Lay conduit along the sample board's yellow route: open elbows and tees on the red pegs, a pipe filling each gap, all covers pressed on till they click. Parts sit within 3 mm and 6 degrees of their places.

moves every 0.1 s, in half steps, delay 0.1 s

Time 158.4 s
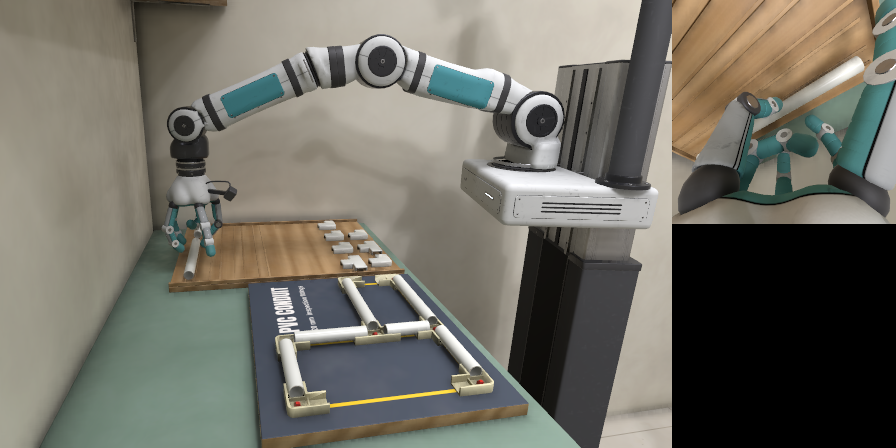C516 R426581489500600499402500479044t500484647i611464630m522530647r478530646l520506593e522484499

hold
hold
R502510502
R502520502
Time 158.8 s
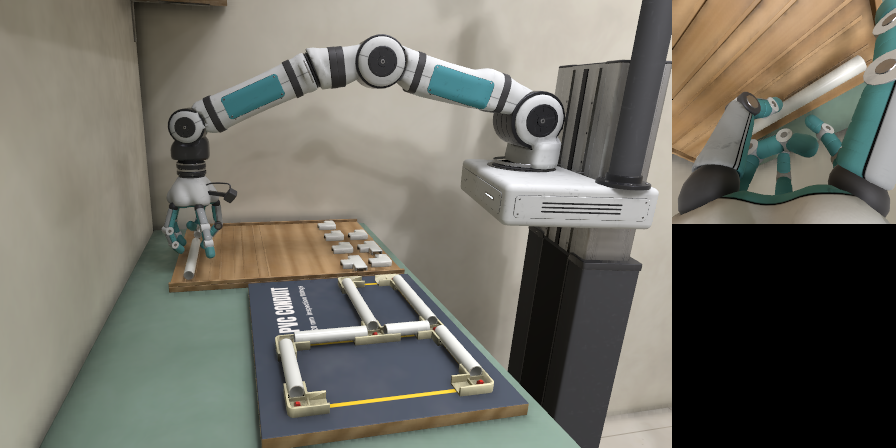C516 R426581489500600500402500480044t500484647i611464630m522530647r478530646l520506593e522484499

R502524500
R502520500
R502514502
R502506502
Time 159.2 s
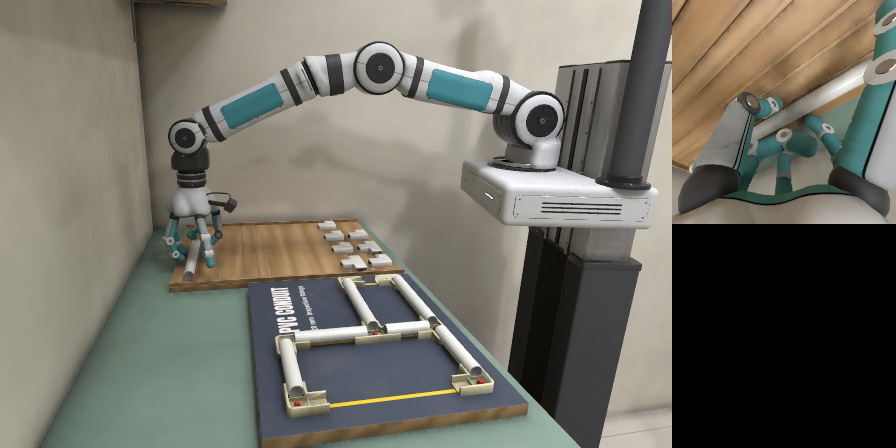C516 R426586489500600500402500479044t500484647i611464630m522530647r478530646l520506593e521487498

hold
hold
hold
Rt500508500m495493500r505493501
hold
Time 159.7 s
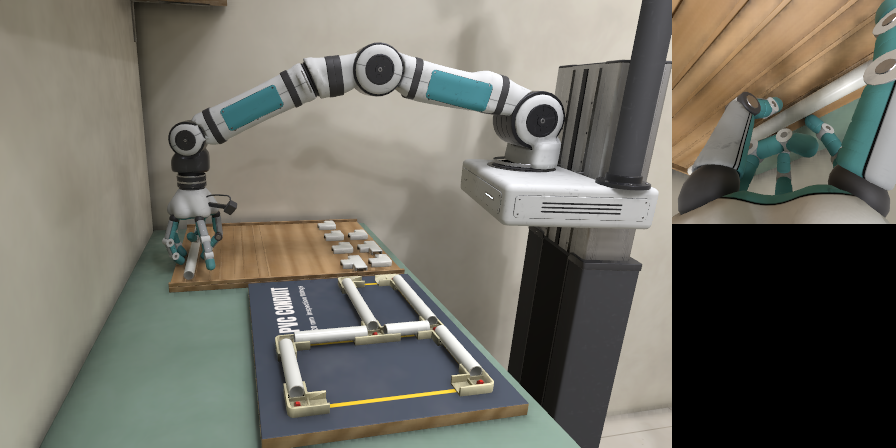C516 R426587489500600500402500479044t500484647i611464630m522530647r478530646l520506593e521488498

hold
hold
Rt500503499m498498499r503498499
Rt500505498m497497498r504497498
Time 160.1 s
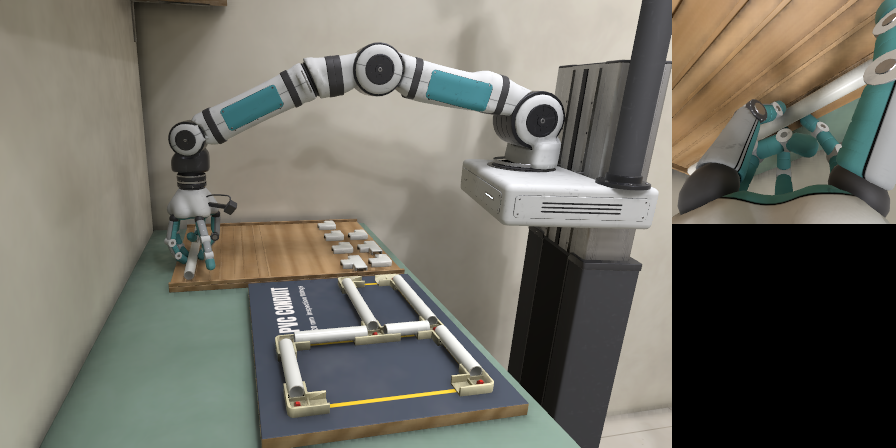C516 R426587489500600500402500479031t500490647i611464630m518524647r482524648l520506593e521488498

Rt500506497m496496498r504496497
Rt500507497m496495498r504495497
Rt500507496r503494496
Rm497494498r502494497
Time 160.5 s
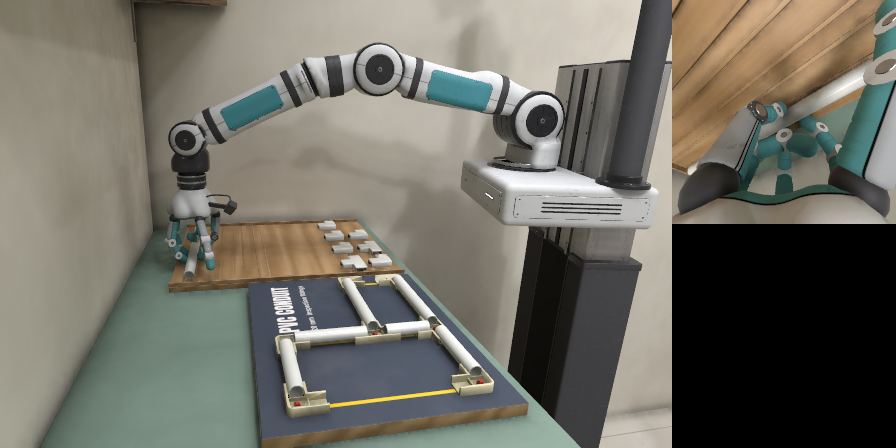C516 R426587489500600500402500479028t500492647i611464630m516524647r484524646l520506593e521488498

hold
hold
R502484502
R504468500500498500500
R515448487500494500500
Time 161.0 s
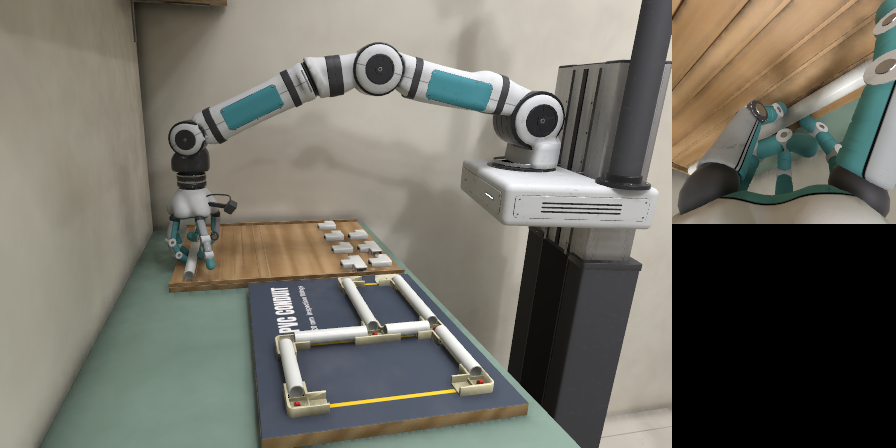C516 R426586489500600499402500479028t500492647i611464630m516524647r484523646l520506593e521487499

R530438466500486500500
R552452439500476500500
R570474419500468500500
R577490409500464498500
